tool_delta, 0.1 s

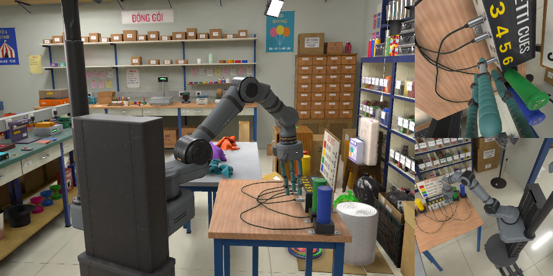R 337 505 1370, 12 99 -1, 95 -11 28, 39. Base. Camera 591, 0 20 98, 100 2 0

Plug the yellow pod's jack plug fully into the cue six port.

R507485459501499499530 B500500500
